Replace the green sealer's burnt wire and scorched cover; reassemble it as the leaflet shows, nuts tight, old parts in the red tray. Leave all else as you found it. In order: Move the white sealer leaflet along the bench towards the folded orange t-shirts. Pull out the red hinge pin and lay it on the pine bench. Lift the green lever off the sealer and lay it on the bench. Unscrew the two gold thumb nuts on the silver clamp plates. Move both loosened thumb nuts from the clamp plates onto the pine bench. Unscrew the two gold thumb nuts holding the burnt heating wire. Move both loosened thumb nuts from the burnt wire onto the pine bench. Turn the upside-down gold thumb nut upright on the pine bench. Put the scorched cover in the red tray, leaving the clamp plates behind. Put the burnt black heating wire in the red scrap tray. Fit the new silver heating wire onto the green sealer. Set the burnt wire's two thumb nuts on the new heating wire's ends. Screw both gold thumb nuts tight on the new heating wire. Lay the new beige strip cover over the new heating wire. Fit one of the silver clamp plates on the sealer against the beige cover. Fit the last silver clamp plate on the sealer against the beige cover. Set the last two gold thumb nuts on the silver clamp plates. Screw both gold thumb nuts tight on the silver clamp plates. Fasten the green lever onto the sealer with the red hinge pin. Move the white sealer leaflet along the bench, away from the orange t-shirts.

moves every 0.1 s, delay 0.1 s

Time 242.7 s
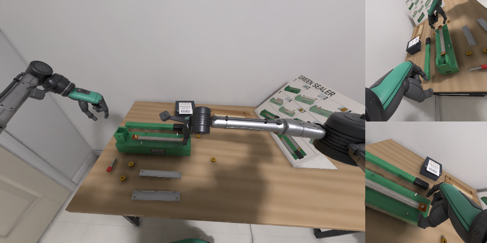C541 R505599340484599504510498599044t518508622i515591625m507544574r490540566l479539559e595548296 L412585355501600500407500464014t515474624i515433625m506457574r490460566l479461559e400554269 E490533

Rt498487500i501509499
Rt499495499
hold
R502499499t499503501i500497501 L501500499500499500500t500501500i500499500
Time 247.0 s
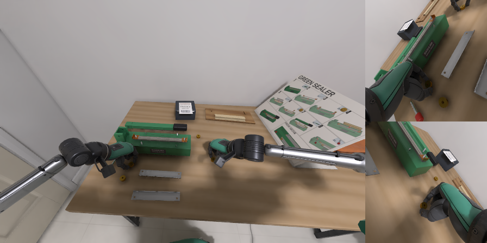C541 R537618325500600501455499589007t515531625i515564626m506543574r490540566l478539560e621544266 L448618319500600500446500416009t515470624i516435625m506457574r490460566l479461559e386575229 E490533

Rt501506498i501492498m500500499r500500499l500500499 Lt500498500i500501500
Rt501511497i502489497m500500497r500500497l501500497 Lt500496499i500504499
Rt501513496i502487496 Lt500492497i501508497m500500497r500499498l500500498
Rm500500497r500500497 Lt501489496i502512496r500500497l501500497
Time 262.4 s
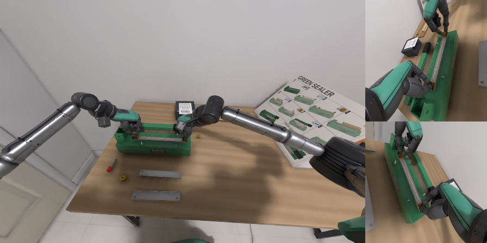C541 R505598341499600499459500591000t515538624i516558626m506543574r490540566l479539559e595564290 L450598344499600500411499454000t515462624i516443626m506456574r490460566l479461560e397567260 E490533

R501503501500563499500 L499506500499563499500
R500501500500552499500i500498500 L500503499499552500500i500501500
R500497500500529498500 L500500499499529500500t500499500i500501500
R500496500500498498500 L499498499500498500500
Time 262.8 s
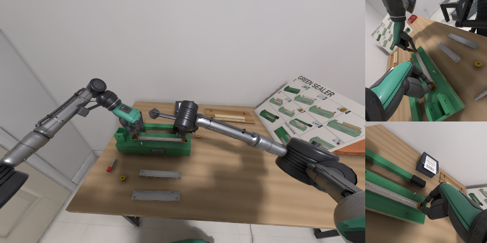C541 R505598340499600500526500596000t515538624i516556626m506543574r490540566l479539559e579570295 L450598344501600500402501521000t515463624i516444626m506456574r490460566l479461560e409562273 E490533

R500496499500467499500 L499498499500467501500
R501498498500447500500 L499498499500447501500e465513463
R501499499500439501500 L500498499500439500500
R500499500500438501500i500501500 L501499499501439499500
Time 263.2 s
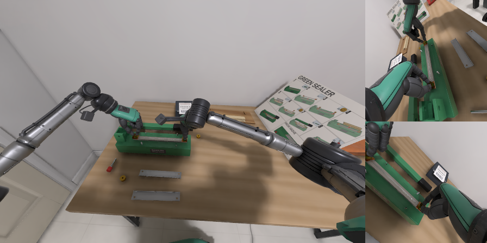C541 R505597340501600500475500597000t515538624i516555626m506543574r490540566l479539559e589567292 L450597344499600499405499470000t515462624i516443626m506456574r490460566l479461560e401565265 E490533

R500498501500441501500 L501500500501441499500e487514473
R500498501500443502500 L501500500501443500500
R501499501500445502500 L501499500501445500500i500499500
R501499501500445502500 L500499500501445500500i500499500
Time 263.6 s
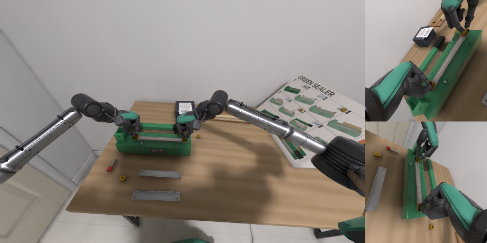C541 R505597340502600500411501546000t515538624i516556626m506543574r490540566l479539559e598561289 L450597344500600499459499409000t515462624i516445626m506456574r490460566l479461560e394570254 E490533

R500499501499443501500 L501500501501443500500
R499499500499440501500 L500500501500440501500e530509525
R499499500499438501500 L500500501500438501500
R499500500499440501500 L500500501500440501500
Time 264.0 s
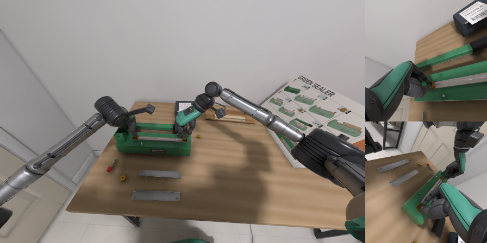C541 R505597340501600501406501466000t515538624i516556626m506543574r490540566l479539559e589561295 L450597344501600500540499408000t515462624i516444626m506456574r490460566l479461560e401574259 E490533

R499503500499460500500 L501503500500460501500
R499505499500486500500 L501505499499486502500
R500505499500518499500 L500505499499519502500e484497491
R500503499500545499500 L500505498499545501500e463494477
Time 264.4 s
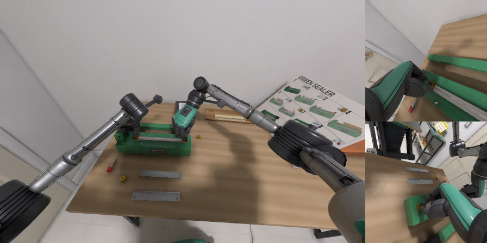C541 R505598340500600501429500430000t515538624i516555626m506543574r490540566l479539559e575560301 L450598344501600501574500433000t515462624i516444625m506456574r490460566l479461560e414577267 E490533

R501503500500559499500 L500505498499559500500e459496469
R501503501500562500500 L500505499499562500500
R500503501500559501500 L501505499499560500500t499501500
R500503501500555501500e528493483 L500505499499556500500t499501501
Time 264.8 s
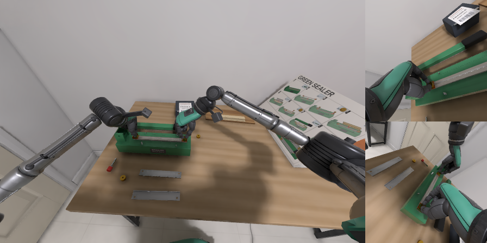C541 R505598341501600500400501503000t515538624i516556626m506543574r490540566l479539559e592562293 L450598344500600500503501400000t515461624i516444626m506456574r490460566l479461560e399574257 E490533

R501503500500554500500 L500505499499554499500
R501503500500554500500i499501500 L500505499499553499500
R500503500500555500500 L499505500499555500500t500501500i500501500
R500503501500558500500 L499505500499558500500
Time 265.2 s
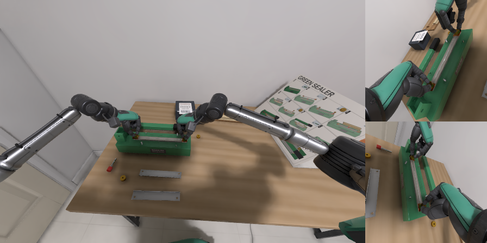C541 R505598340500600500430500571000t515538624i516557626m506543574r490540566l479539559e599561289 L450598344500600500433500426000t514461625i516443626m506456574r490460566l479461560e394569255 E490533

R501503501500562500500i500498499 L500505500499562500500t500502500
R501503501500563499500e455516519 L500506500499563499500
R500502500500556499500 L500504500499556499500
R500498500500534499500 L499500499499534500500t500501500
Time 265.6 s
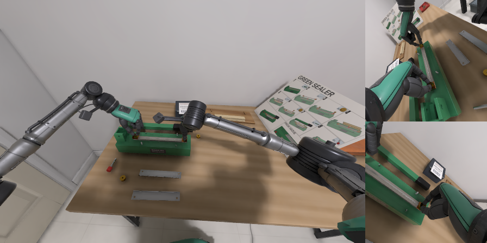C541 R505598341499600500508500600000t515538624i516557625m506543574r490540566l479539559e587567293 L450598344501600500400501503000t515463625i516444626m506456574r490460566l479461560e403565267 E490533

R500495500500505499500i500498500 L499498500500505500500e501493504
R500495500500473499500 L500498499500473501500
R500497499500450500500 L500498499500450501500t500499500
R500499498500440500500i500501500e546483482 L500498498500440500500
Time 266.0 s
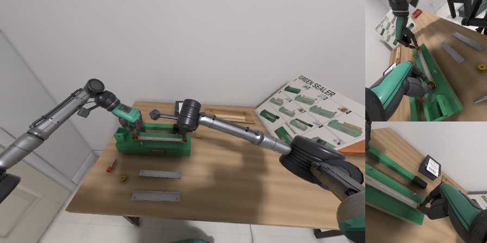C541 R505597340500600500501500600000t515538624i516555625m506543574r490540566l479539559e584567294 L450598344499600499400499495000t515464625i516444626m506456574r490460566l479461560e405562269 E490533

R501499499500438501500i500501500 L500498499501439499500
R500499500500440502500e527479490 L501499500501441499500
R500499501500443502500e517472499 L501500500501443499500
R501499501500446502500 L501500500501446500500
